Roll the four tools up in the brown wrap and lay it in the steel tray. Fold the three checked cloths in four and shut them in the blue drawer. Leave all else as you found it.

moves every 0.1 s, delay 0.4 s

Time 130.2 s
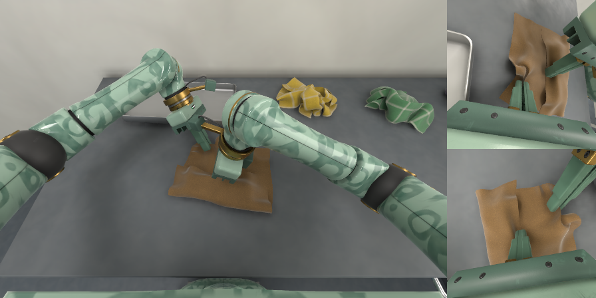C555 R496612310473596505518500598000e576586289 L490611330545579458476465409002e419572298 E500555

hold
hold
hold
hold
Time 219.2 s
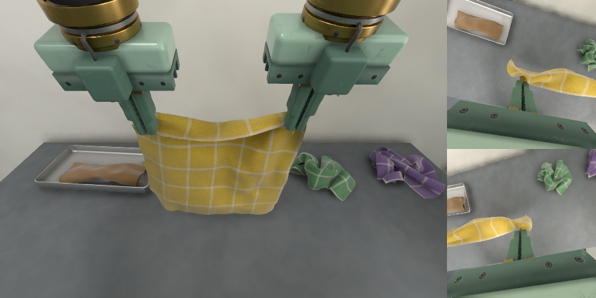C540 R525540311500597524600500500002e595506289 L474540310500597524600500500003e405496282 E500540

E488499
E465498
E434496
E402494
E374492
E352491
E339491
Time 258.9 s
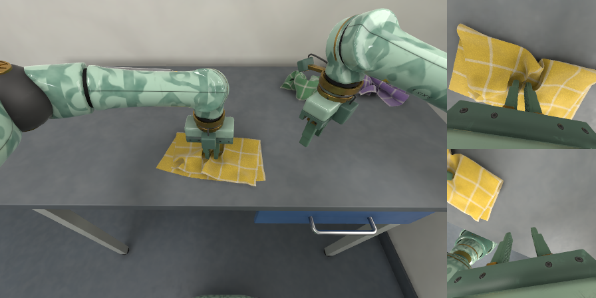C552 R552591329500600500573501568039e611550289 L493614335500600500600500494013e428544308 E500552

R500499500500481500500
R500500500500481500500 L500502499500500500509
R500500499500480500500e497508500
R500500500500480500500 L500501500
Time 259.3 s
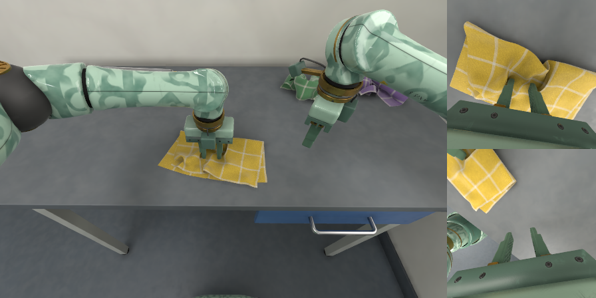C552 R551591329500600500551500586036e610553289 L493613335500600500600500494031e427544308 E500552

R500500500500481499500 L500496500
R500499500500481499500 L498489499500500501496
R497500497500481500500 L491477495
R493500495500481500500 L481469490500500500496
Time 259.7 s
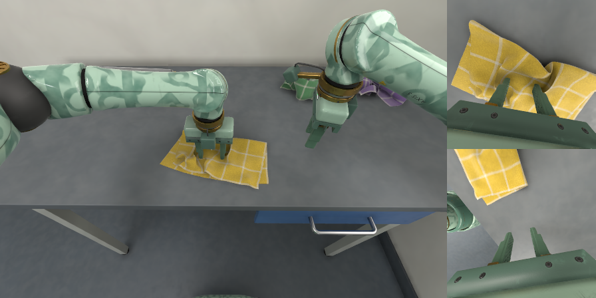C552 R551591329500600500525500597036e610555289 L493614335501600501600499494048e427544308 E500552

R491500495500481500500 L470471485
R490500496500481500500 L462479482499500500500
R491501496500481500500 L459488481
R491501495500481500500 L460495481499500500496
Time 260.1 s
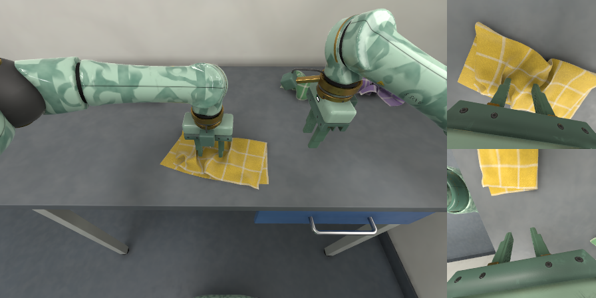C552 R551591328500600500497500600036e608557289 L491609334500600501600500494044e425540308 E500552

R491501495501481500500e497499503 L464499483
R491501495501482500500e498496503 L470500486
R492501496500482500500 L482500492
R492500496500481500500
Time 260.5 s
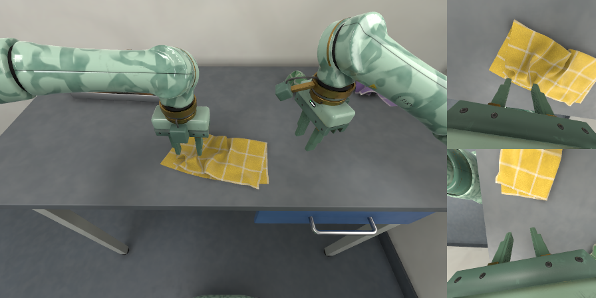C552 R547591327500600500469500595036e606559290 L477600327501600501600500494042e410534303 E500552

R492501495500481500500
R491501495500481500500e496498503
R491501495500481500500 L500499499
R491500496500481500500
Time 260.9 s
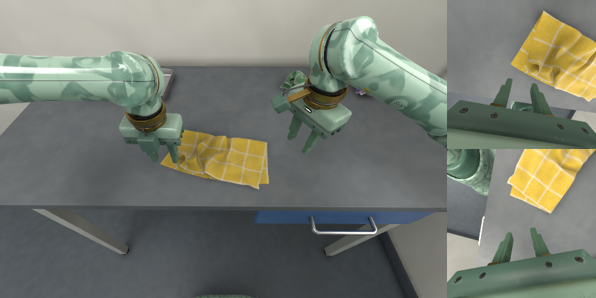C552 R544592325500600500445500583036e605558292 L465600322501600501600499494038e398533297 E500552

R491501495500481500500
R491501496500481500497e495499504
R491501496500482500497
R492500496500482500497
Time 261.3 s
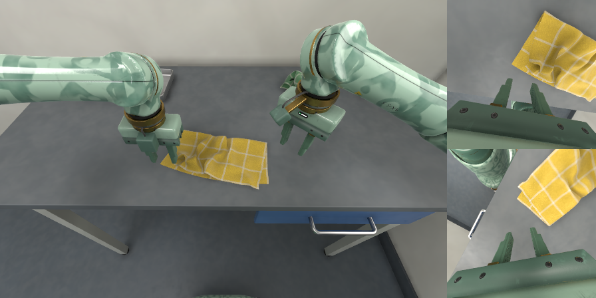C552 R540592323500600500424500565036e603559293 L465600322500600500600500494038e398533297 E500552

R492500495500481500500
R491501495500481500500e495499503
R491501495500481500500
R492500496500482500500
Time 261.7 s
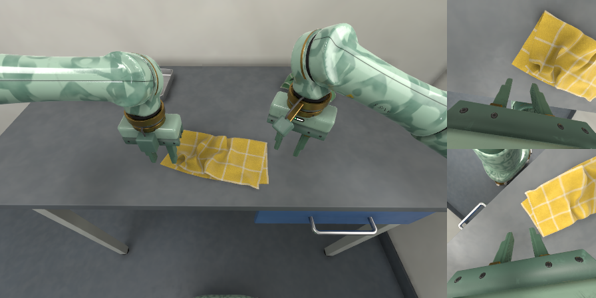C552 R536593322500600500409500542033e600559294 L465600322500600500600500494038e398533297 E500552

R495500496500489500500
R498500498
hold
R500500500500500500500
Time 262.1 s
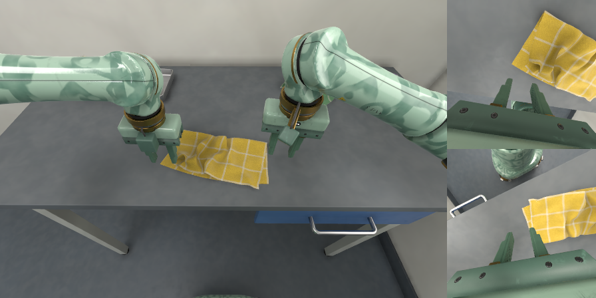C552 R533593320500600500401500516033e598559296 L465600322500600500600500494038e398533297 E500552

hold
R499501499 L500500500500501500500
R493505495500503500500 L504503502500506500500
R487511490500507500500 L507507504500512500497
R483516488500509500500 L509509505500515500500
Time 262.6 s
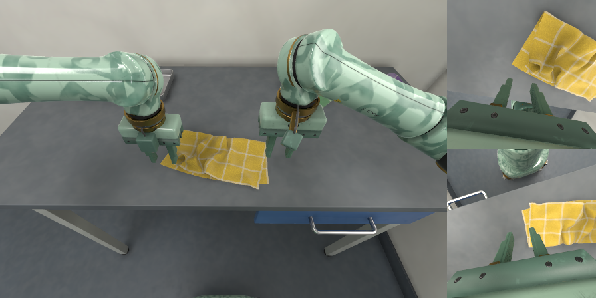C552 R531593319500600500400500506033e597560296 L465600322500600500600500494038e398533297 E500552

R481517488500509500500 L509509506500515500500
R482518488500509500500 L509509505500515500500
R484519489500509501497 L508510504500515500497
R488520491500507501500 L507511504501515500500
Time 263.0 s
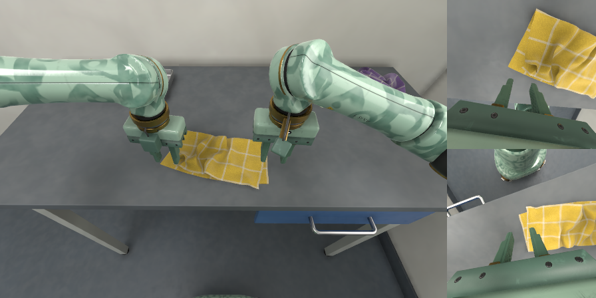C552 R528597317501600500401501512033e595561296 L467602323500600500599500483035e400535298 E500552

R491520493500505500500e492519495 L506512503501513500500
R495518496 L505512502500508500500
R496516498501501500500 L503512501500503500500
R498511499 L502509500
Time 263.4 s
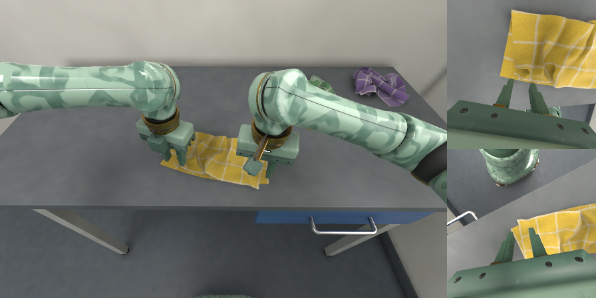C552 R521605312500600500403500525030e590566297 L471606326500600499592500462032e404539300 E500552

R499507499 L501506500
R500504499 L500504500
R501504499 L500504499
R501504500 L500504499500500500497
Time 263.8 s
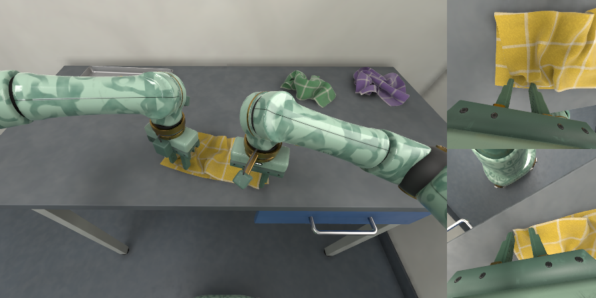C552 R518612311500600500404500528030e587573295 L472611326500600500588500453032e406543301 E500552

R500504500 L500504499
hold
hold
hold
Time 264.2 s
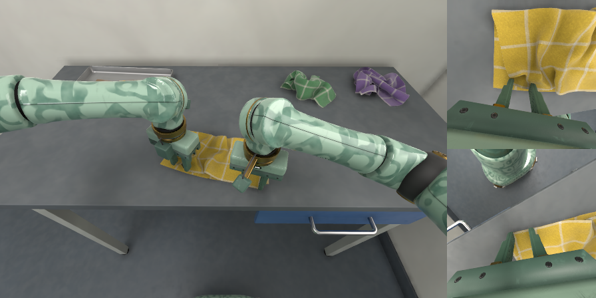C552 R519614311500600500404500528030e587575293 L473613327500600500588500453032e406544301 E500552

hold
R500502500499500500495 L500502500500500500496
hold
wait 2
R501502499500500500495 L499502500500500500495
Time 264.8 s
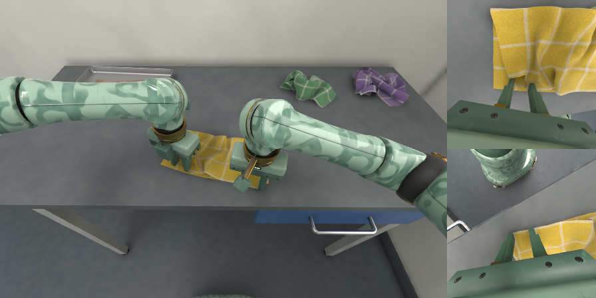C552 R518614311500600501404500528030e587576293 L473613327500600500588500453029e406545301 E500552

hold
hold
R500502500
R500502500499500499495 L499502500500500501495
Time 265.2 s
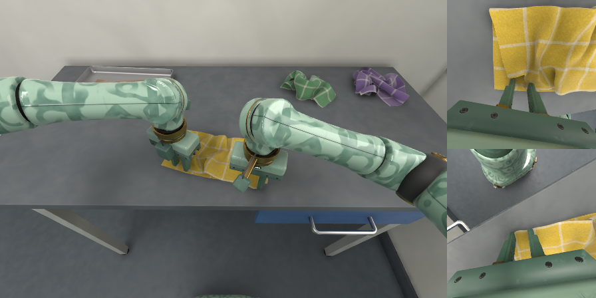C552 R518614311500600500404500528021e587576293 L473613327500600500588500453021e406545301 E500552

hold
hold
R501502499500500500500
R501502499500500500495 L499502500500500500495
hold
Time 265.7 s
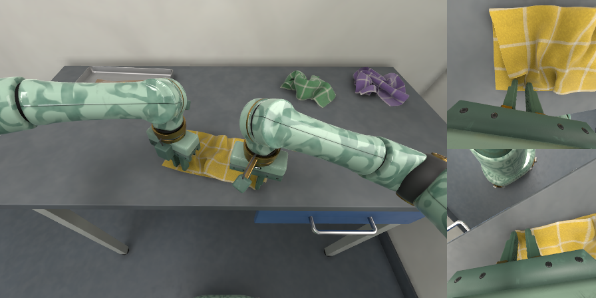C552 R518614311500600500404500528016e587576293 L473613327500600500588500453017e406545301 E500552

hold
hold
R501502500500500499494 L500502500500500500494
R500502500500500499494 L500502500500500500494
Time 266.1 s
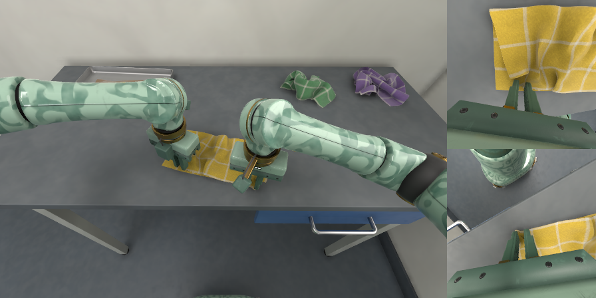C552 R518614311500600500404499528012e587576293 L473613327500600500588500453012e406545301 E500552

R500502500499500500495 L499502500500500501495
hold
hold
hold
hold
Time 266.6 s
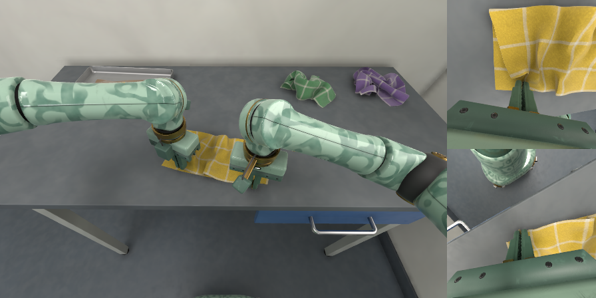C552 R518614311500600501404500528003e587575294 L473613327501600500588500453003e406545301 E500552

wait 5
R500493501 L498494501
R500483502 L497485503
R499475503 L496476504
R498473503 L496473504
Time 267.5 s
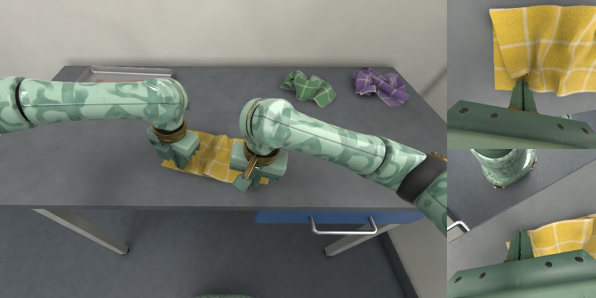C552 R518614311500600500404500528001e587575293 L473613327500600500588500453002e406545301 E500552

R497472503e497478510 L496473504
R497472504500500500500e497479510 L495474505e497488498
R497472504e497477510 L495473505
R497472502500501500500e497475510 L495474505
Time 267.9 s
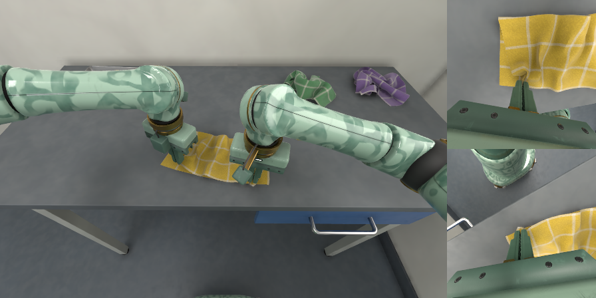C552 R518607312500600500404500528001e587570296 L471606328500600500588500452002e405541301 E500552

R494472499500506500500e496473509 L496473510500505500500
R492473494501511500500e494471508 L497473514500510500500
R489473493502514500500e493470508 L498474516502512500500
R488473493502515500500e493470507 L498474517503512500500
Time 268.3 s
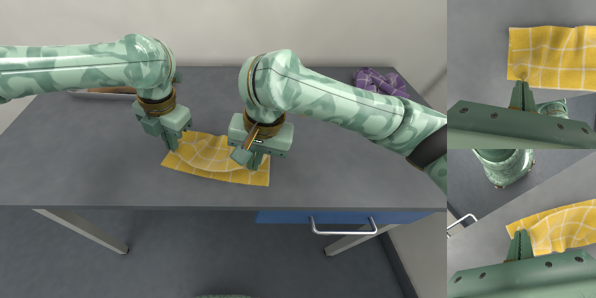C552 R517596314500600500404500528001e586561300 L469595330500600500588500452002e404536300 E500552

R487473493502515501500 L498474517504512501500
R486474493503515501500 L499473517504513501500
R486474493504515501500 L499474516504513501500
R484473494503515501500 L499474516504512501500
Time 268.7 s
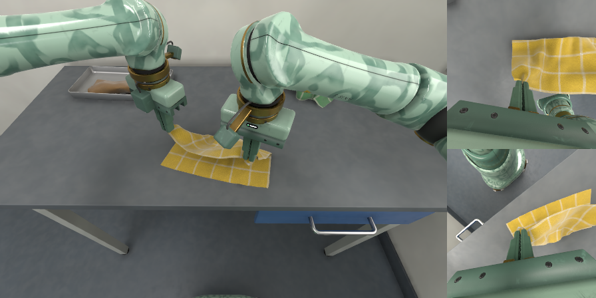C552 R513585312500600502410499543001e584549304 L468585336500600502581501441002e404530300 E500552

R483473495503514501500 L500473515504512501500
R482474495503514502500 L501474514503512501500
R482474495503515502500e483473499 L500474513504512502500
R481474496503515502500 L500474512504512502500
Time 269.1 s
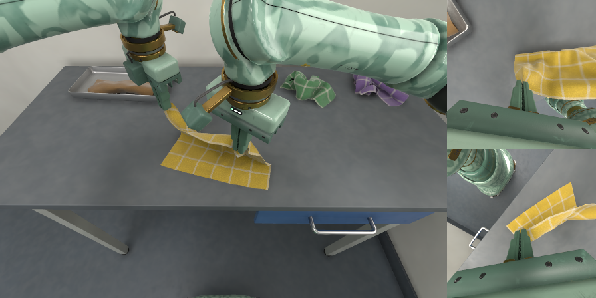C552 R508574309500600507421496562001e580536306 L467574343500600507569505428002e406526301 E500552

R479474496504514502500 L500474512504513502500
R477474496504514502500 L500474511504513502500
R476475495504514503500 L499476508504512502500
R475476495503515503500 L498476507504512502500
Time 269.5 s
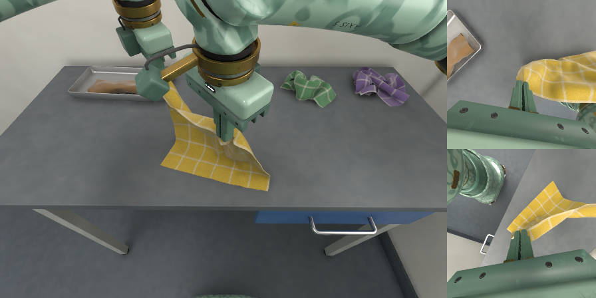C552 R500563308500599511436492577001e573522306 L468563349500599512555510417002e409522301 E500552

R473476495503515503500 L497476506503512502500
R472477495503514503500 L496477505503512502500
R472478495504514504500 L497478504504512503500
R472480495504514504500e474483487 L498480503504512503500
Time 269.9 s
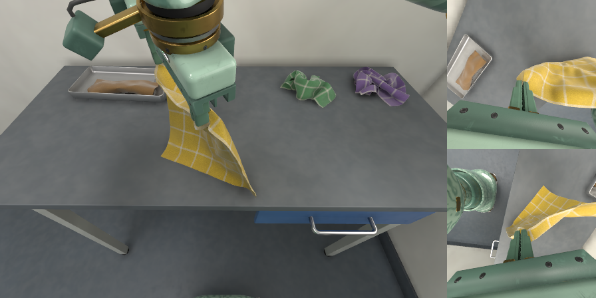C552 R491552306500599517454485587001e563510304 L467552353500599517539516409002e412518302 E500552

R473482496504514504500 L499482502504512503500
R475483497503514504500 L500483502503512503500
R476485498504514504500 L502485501504512503500
R479487498504513504500 L504487500504511503500
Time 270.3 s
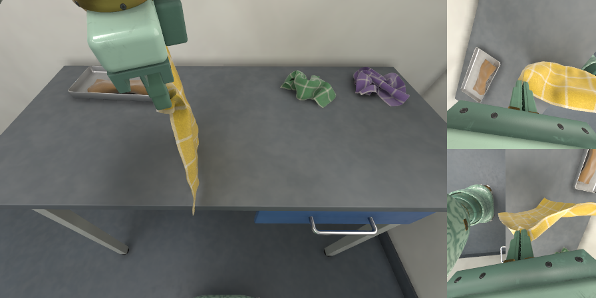C552 R479543305501598522474479594001e553499298 L466543355500598522522521405002e413515301 E500552

R487492499502509503500 L503492500502507502500
R495497499 L501497500
hold
hold
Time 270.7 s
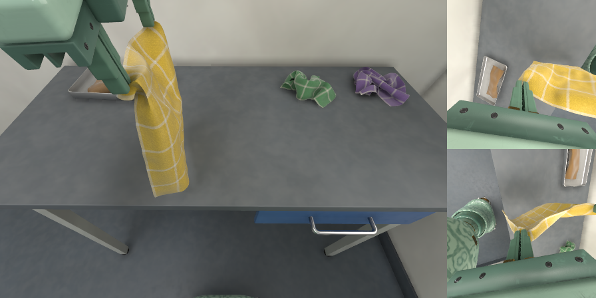C552 R469537304501596526495474596001e542493292 L466537356500596527504527404002e414513301 E500552

hold
hold
hold
hold
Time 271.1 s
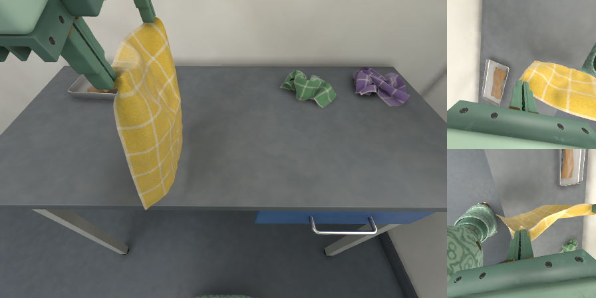C552 R466536304500596527500473596001e538491290 L467536356500596527500527404002e415512301 E500552

hold
hold
hold
hold
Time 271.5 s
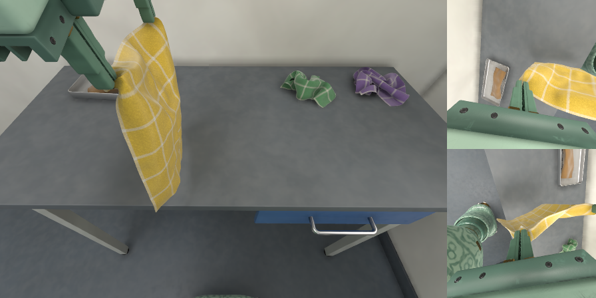C552 R466536304500596527500473596001e539491290 L467536356500596527500527404002e415512301 E500552

hold
hold
hold
hold
